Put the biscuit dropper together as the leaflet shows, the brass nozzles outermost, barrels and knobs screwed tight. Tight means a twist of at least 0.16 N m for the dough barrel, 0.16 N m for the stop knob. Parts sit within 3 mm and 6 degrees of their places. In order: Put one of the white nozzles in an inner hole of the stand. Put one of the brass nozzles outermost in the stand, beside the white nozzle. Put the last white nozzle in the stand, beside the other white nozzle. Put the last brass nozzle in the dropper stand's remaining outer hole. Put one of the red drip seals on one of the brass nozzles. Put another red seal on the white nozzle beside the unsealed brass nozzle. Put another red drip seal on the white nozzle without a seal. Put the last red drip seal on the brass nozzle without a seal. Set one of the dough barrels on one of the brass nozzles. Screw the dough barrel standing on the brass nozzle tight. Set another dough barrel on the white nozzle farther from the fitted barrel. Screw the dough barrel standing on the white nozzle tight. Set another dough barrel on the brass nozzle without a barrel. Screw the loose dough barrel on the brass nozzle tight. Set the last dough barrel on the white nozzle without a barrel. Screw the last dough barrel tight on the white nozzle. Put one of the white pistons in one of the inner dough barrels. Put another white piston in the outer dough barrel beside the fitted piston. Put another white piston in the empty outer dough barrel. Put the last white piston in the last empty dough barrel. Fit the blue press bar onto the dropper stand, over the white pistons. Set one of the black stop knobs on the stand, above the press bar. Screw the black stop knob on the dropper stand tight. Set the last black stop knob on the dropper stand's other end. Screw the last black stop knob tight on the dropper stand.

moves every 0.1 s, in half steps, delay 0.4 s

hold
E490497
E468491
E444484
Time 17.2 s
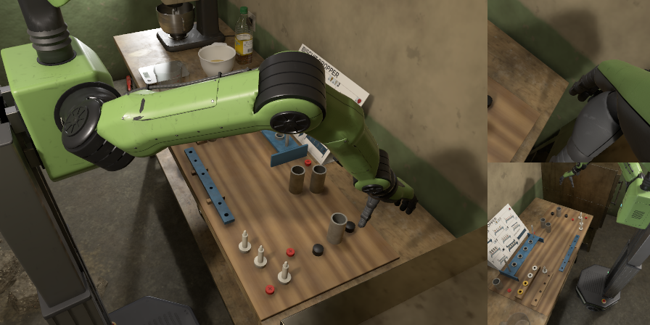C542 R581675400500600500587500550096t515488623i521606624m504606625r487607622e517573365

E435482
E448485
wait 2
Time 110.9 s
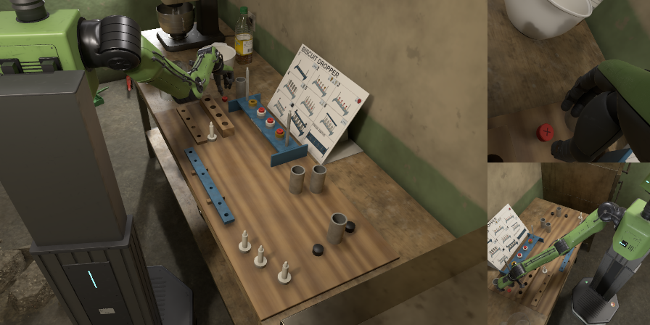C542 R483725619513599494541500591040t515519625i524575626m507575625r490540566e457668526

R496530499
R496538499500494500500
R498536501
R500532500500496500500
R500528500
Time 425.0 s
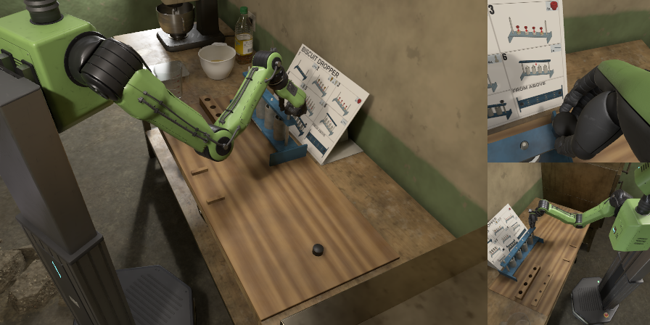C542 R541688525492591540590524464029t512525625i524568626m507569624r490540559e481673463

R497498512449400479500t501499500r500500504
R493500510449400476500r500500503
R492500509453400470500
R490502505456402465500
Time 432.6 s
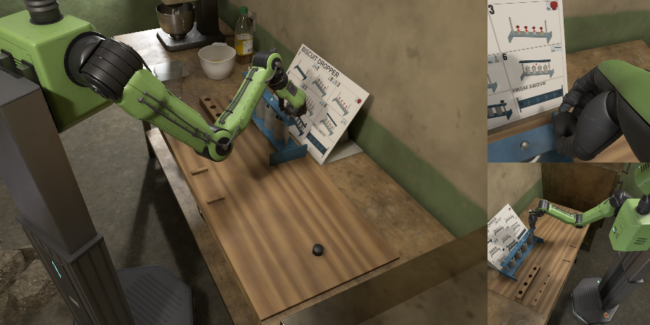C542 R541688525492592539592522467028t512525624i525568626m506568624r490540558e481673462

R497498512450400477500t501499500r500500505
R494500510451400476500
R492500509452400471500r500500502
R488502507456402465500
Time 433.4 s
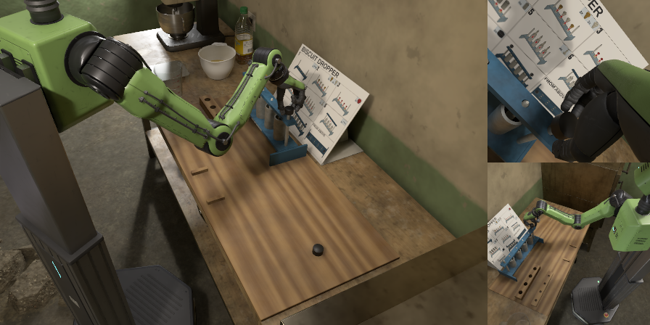C542 R541688526513597478571507570038t515520624i524573626m506574625r490540566e479673467

R503500499505512508500t500499500i500497499m500499500
R511498502521556537500t501506498i499493498m500496498r500500499
R513496501532584549500t501514496i499490497m500493497r500500497
R511496498539594547500t502517496i499490498m500492497
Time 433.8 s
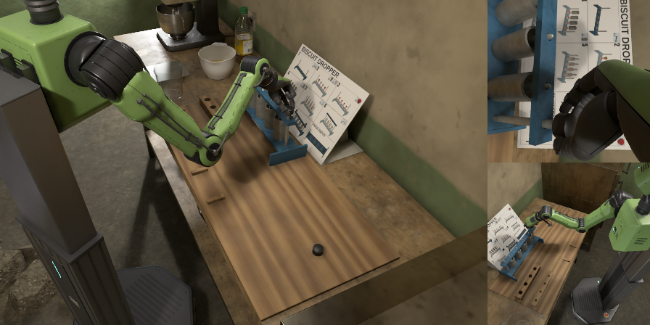C542 R540688526556579476524512596029t515525624i524569626m506569626r490540566e473679461

R509496494544598538500t502515496i499492498m500495498r500500497
R508496491546600532500t502512497i499494498m500496499r500500497
R506498490548600526500
R502500489551598521500i498493498r500500497
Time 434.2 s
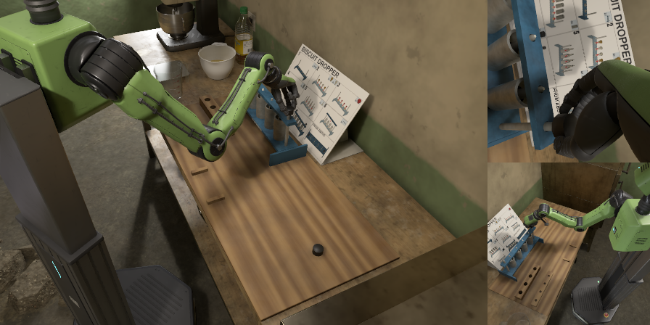C542 R541688526522594474561507579025t514526624i524566625m506566624r490540564e479673467

R500500488551600521500t501506499i499497500m500498500r500500499
R499502490547600523500t500501500i500500501m500499500r500500501
R498502492535578520500t500499500i500501500m500501500r500500502
R498500496517540511500t500498500i500503500m500503500
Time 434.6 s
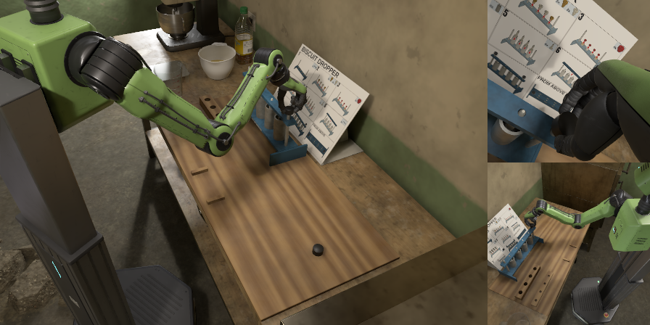C542 R541688526491599506598508520025t514527624i524566625m507566624r490540560e481672464

R499500502494488498500t501497500i500504500m500503500
R500498507474438485500i500504500m500503500
R501498510459410478500i500503500
R500496512452402479500t500499500i500503499m500502500r500500503
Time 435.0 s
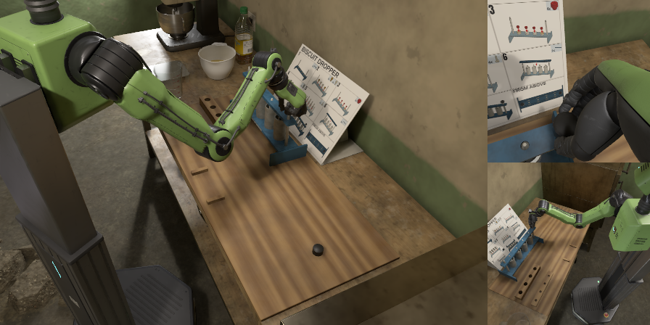C542 R541688525492591540590523464029t513524624i524568626m507569625r490540561e481673462

R497498512450400477500t500498500r500500504
R495500511450400475500m500501501
R492502509452400471500t501499500r500500502
R488500507456402465500m500501500
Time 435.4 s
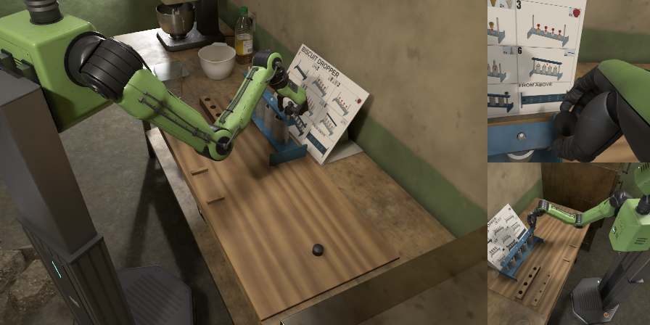C542 R541688526489598515599510506035t514522624i524572626m507572625r490540561e482672464

R486504503459404457500t501505501i499493501m500495500r500500501
R486506500461406449500t500504500i499491500
R488504500470428457500t500505500i500495500m500495500
R494502498486466477500t500505500i500499500m500495500
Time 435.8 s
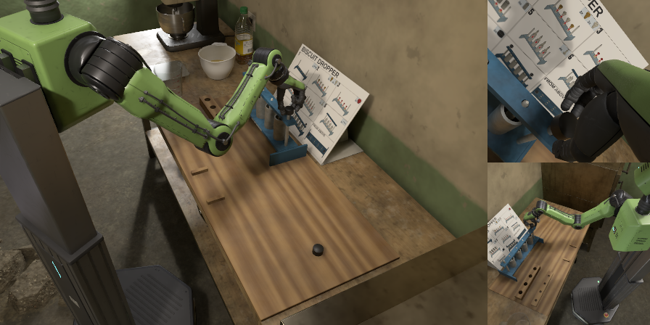C542 R541688526508598481577506563038t514520624i524574625m507573625r490540565e480672467

R503500499505512508500t500501500
R509498501521556537500t500506499i499495499m499497499r500500499
R513496501532584549500t501513497i499490498m499493497r500500497
R513496499539594547500t502518495i499489497m499491496
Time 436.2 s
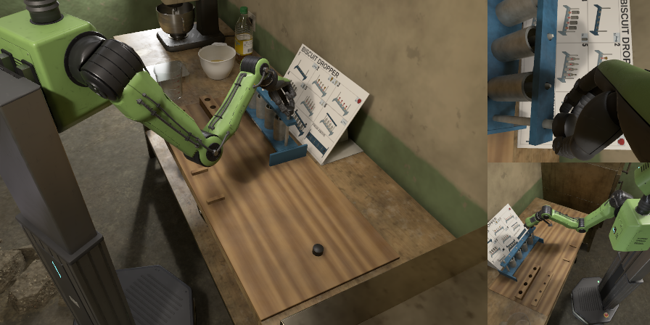C542 R540688526556579476524512596029t515525624i524569626m507568625r490540566e473679461

R510496495544598538500i499492498m500493497r500500497
R508498491546600532500t503519495i499491498m500492498r500500497
R504498491548600526500t503517495
R502500489551598521500r500500497
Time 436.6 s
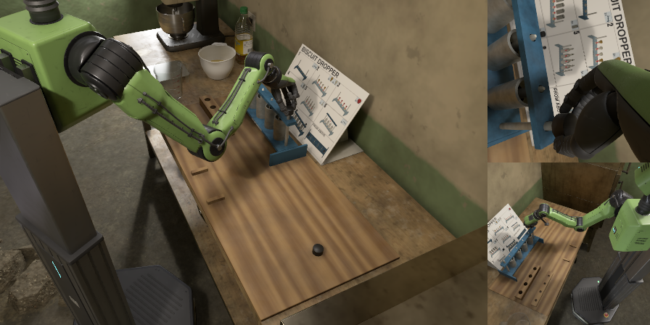C542 R541688526522594474561507579026t514526625i524567625m506566625r490540564e479673467

R500502488551600521500t501508498i499495499m500496499r500500499
R499502490547602523500t500501500i500501500m500500499r500500501
R499502494535578520500t500499500i500502500m500502500r500500502
R498502499515538510500t500498500i500503500m500503500
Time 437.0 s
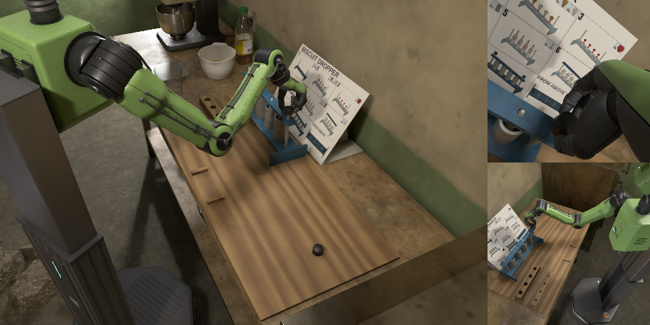C542 R541688526492600500595507529025t514527624i524567626m506567625r490540561e482671466

R499500502495488497500t501497500i500504500m500503501
R500498507475438484500t501495500i499506500m500505501r500500501
R501498510459410478500t501496500m500505501r500500503
R500498512452402479500t501498500m500503500r500500503
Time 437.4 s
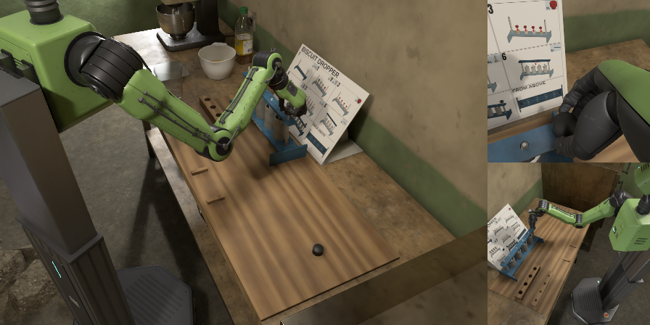C542 R541688525492592539592522467028t513525624i524568626m506568624r490540561e481673462

R497498512449400479500r500500503
R495500511450400477500
R492500509453400470500i500499499
R490502505456402465500
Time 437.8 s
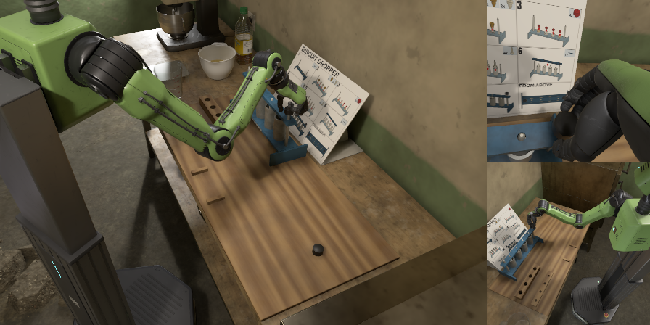C542 R541688526489597521599512497038t514520624i524574626m506573625r490540563e481672463

R487504501459404457500t500505500i500494500m500495500
R486506500461406449500i500496500
R488504500472428456500t500505500i500496500m500495500
R493502500486466477500t500504500i500499500m500495500
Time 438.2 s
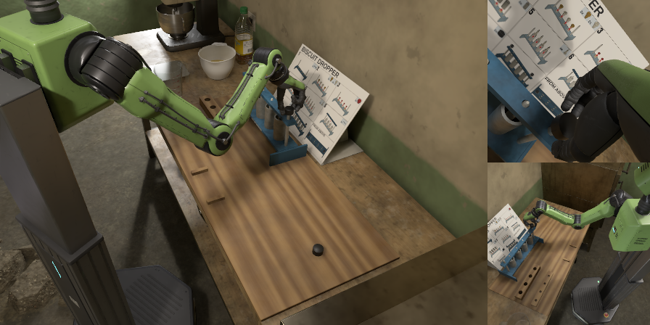C542 R541688526508598481577506563039t515520624i523574626m506574625r490540566e480672467

R499500502496492495500t500504500
Rt500506499i500496499m500498499
Rt501513496i499493498m500495497r500500497
Rt501520494i499490498m499492497
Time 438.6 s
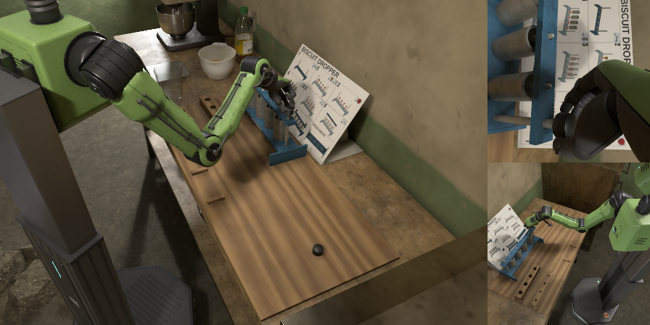C542 R540688526554581476526511596030t515525624i523570625m506569625r490540566e473678462

Ri499491498r500500497
R499500502t501516495i499492498m500493498r500500497
Rt500513497i499493499m500495499
Rt500514496m500495498r500500497
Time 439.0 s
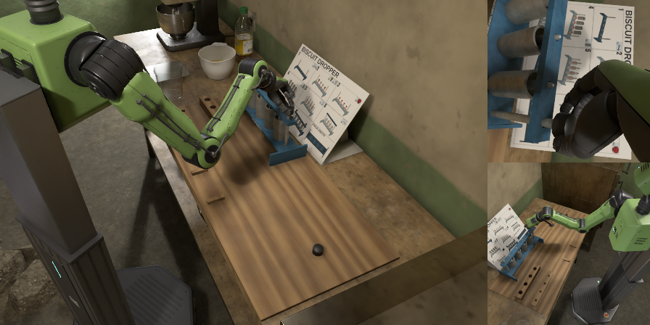C542 R540688526557579476523512596027t515526624i524568625m506567625r490540565e473679462

Rt501516496i499493498m500494498r500501497
Rt501514496i500494498m500495498
R500500500502506504500t501513497r500501498
R504498500515536524500t501515496r500501498
R511494502528572544500t501517496i499493499m500493498
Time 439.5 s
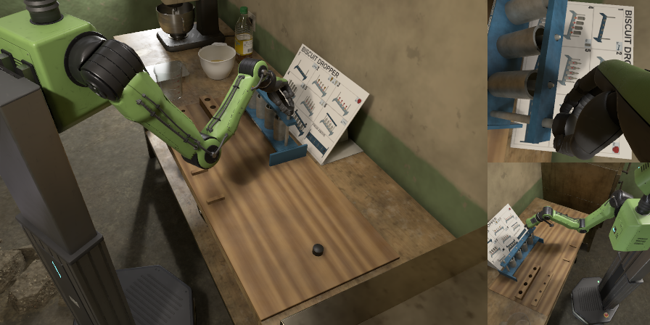C542 R540688526557579476523512596026t515526624i523568625m506567625r490540559e473679462

R513494499537590550500t503518494i499492498r500501499
R511496498541596543500t503519494i499491498m500492497
R509496494544598535500i499492498
R507498493547600530500t504518495r500501500
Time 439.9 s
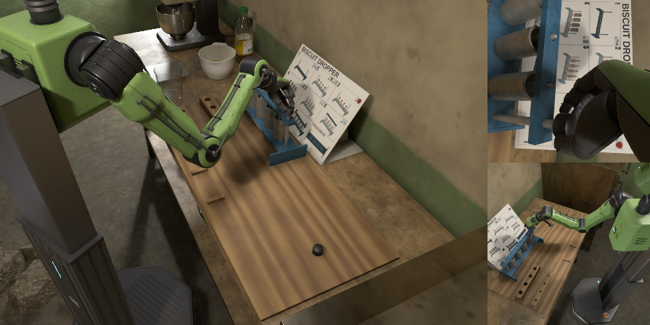C542 R540688526548584475533509594026t514527624i524568625m506567625r490542557e474677463

R504500491550600525500m500492498
R502500489551600521500t503513497i499495499m500494499
R499502490548600521500t501505499i499498499m500498499
R498502492543594523500t500499500i500501500m500501500r500499500
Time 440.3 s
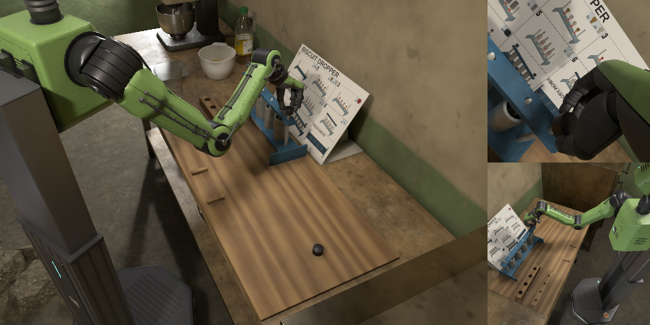C542 R541688526498600490589506546024t513528624i524567625m506567624r490543556e481671466

R499502494525560516500t500498500i500502500m500502501
R498502499506516506500t500498500i500503500m500503501
R500500504484462492500t501497500i500504500m500504500
R501498510466420478500t501496500i500505500m500505500r500499504
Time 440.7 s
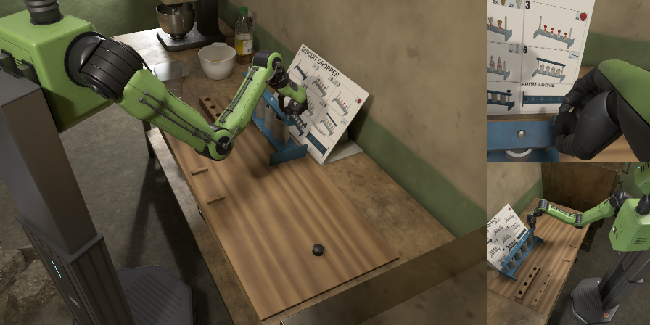C542 R541688526490596528598515486025t513527624i524567625m506567624r490543556e481673463

R501496510456404476500t502496500r500498506
R498498511449402479500m500501501r500498507
R495498511449400479500i499500500r500499505
R492500512451400473500r500500504
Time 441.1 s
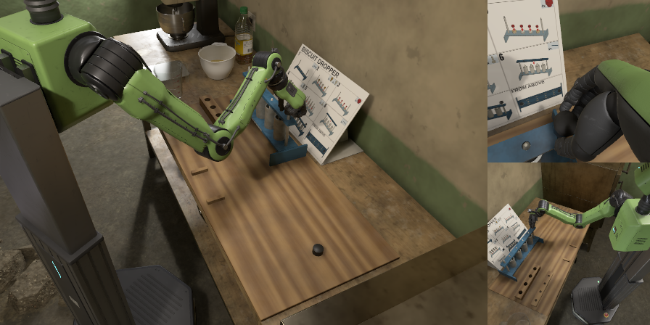C542 R541688526490595531597517481033t513523624i524571625m506572624r490542556e481673463

R490500508455400466500
R488504504457402460500t500504500i500496500m500496500
R487506501459406452500i500495500m500495500
R488506500465414451500t500504500i500495500m500495500
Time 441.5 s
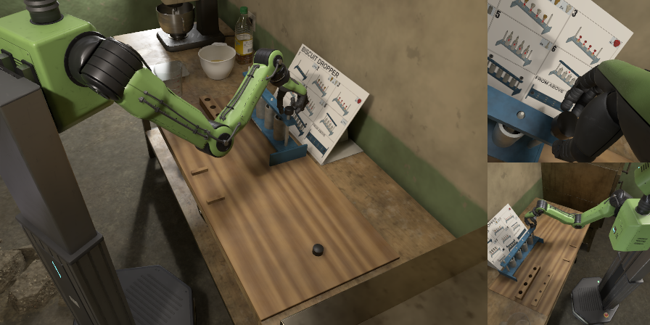C542 R541688526499599489587506548039t515520624i524574625m506574625r490540564e481672467

R491504499478448467500t500503500i500495500m500495500
R497500501494486491500t500503500i500499500m500496500
R506498502514534523500t500500501m500499500
R511496502530572546500t500506499i499495499m500496498
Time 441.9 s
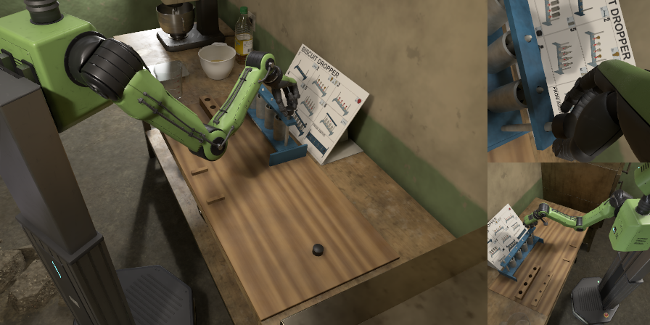C542 R540688526544586474537509593031t515524624i524570625m506570625r490540566e474677463

R513496499537592550500t502514496i499492498m500493497r500500497
R512496496541596543500t503520494i499490497m499491496
R509496494544598535500r500500497
R505496492548600529500t503519495i499490498m500491498r500500497
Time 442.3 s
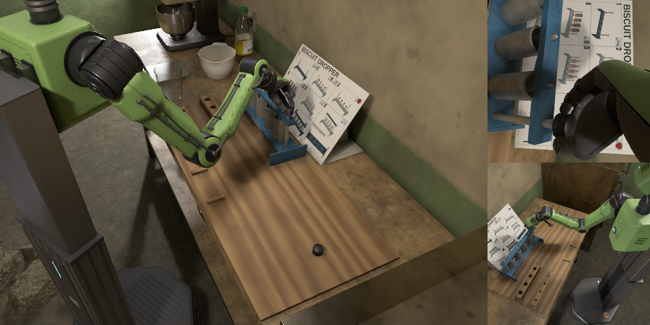C542 R540688526542587474539509592029t515524625i524569626m506567626r490540566e476675465

R502498489551600524500m500491498
R500500488551600521500t502514496i499493498m500493498
R499502490548600521500t500505499i500498499m499498499r500500501
R497502493543594523500t500499500i500501500m500501500
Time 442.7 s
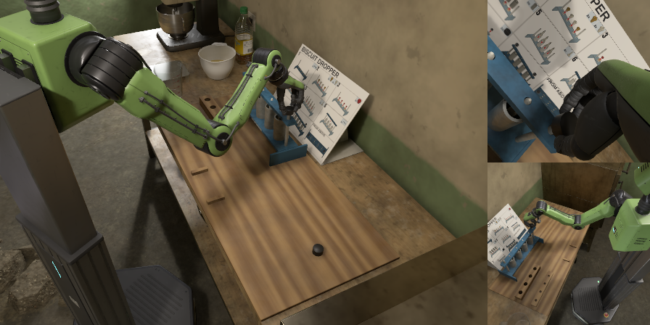C542 R541688526498599490589507546025t514526624i523567625m506566624r490540562e481671466

R497500498525560516500t500498500i500503500m500502501
R497500501506516506500t501498500i500504500m500503501r500500501
R500500504485462490500t501497500i500504500m500503500
R499498509466420478500
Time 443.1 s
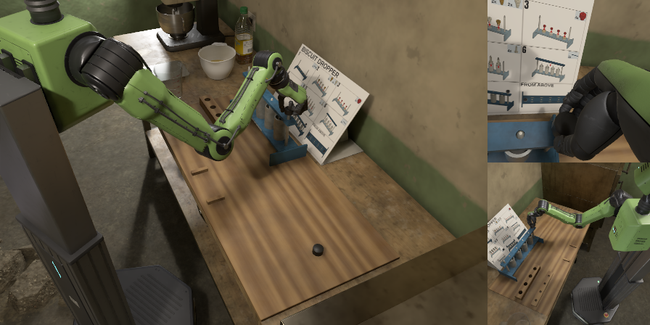C542 R541688525490596528598515486026t515525624i524567625m506566624r490540561e481673463

R500498512455402478500i500502500m500502500
R499498513449400479500t500499500i500502500m500502500r500500502
R497498512450400477500t500499500r500500503
R493500510452400474500t500499500m500502501
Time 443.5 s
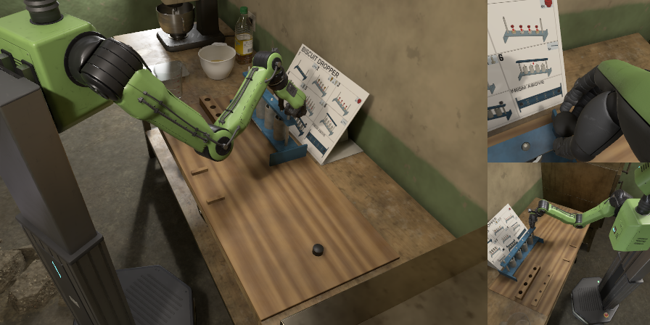C542 R541688526490595531597517480034t515522624i524571625m506570625r490540562e481673463

R491502506454402468500
R488504504457402460500t500504500i500495500m500497500r500500501
R486504500461406453500t500505500m500495500
R486504500466414449500t500505500i500494500m500495500
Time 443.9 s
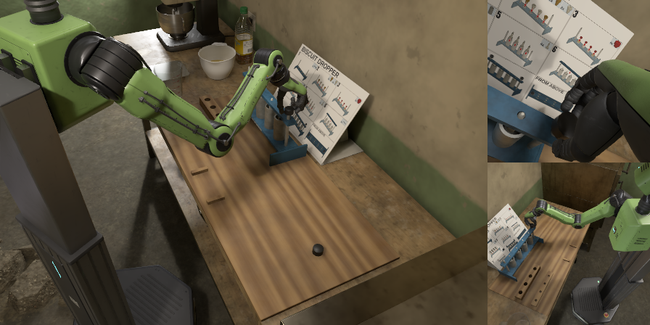C542 R541688526499599489587506548037t515521624i524573625m506573625r490540565e481672467

R490504501478446467500t500504500i500495500m500495500
R497502501494486491500t500501500i500499500m500499500
R507498500514534523500t500508498i499495498m500497498r500500499
R512496500528572544500t501515496i499492497m500494497r500500497
